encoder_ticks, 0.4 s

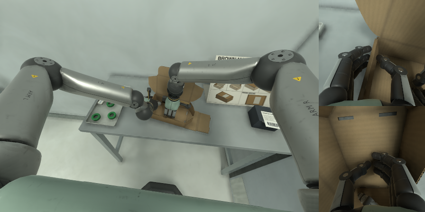R joints 96 7 -115 81 -64 6 -3, 564 -9 19, 7 3 -100, -98 21 -6, 3, tips 0 -10 144, 23 8 144, 0 11 145, -23 9 146. L joints 89 30 -121 110 -37 -61 -118, 622 109 42, 80 -2 -60, -2 -100 1, 13, tips 0 19 146, 23 -10 146, 0 -11 147, -23 -14 147. Torso joints 699. Base. Camera 127 10 620, 62 7 -78, 12 -99 0
3137,2130,735,2970,1325,2116,2010,3,0,-10,144,23,8,144,0,11,145,-23,9,146,3063,2385,674,3301,1623,1350,700,13,0,19,146,23,-10,146,0,-11,147,-23,-14,147,699,0,0,2048

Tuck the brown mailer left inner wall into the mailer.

3126,2131,728,2965,1338,2106,2004,11,0,-14,145,23,20,150,0,15,149,-23,16,148,3062,2385,676,3299,1620,1353,701,10,0,18,145,23,-10,145,0,-9,146,-23,-11,146,698,0,0,2048
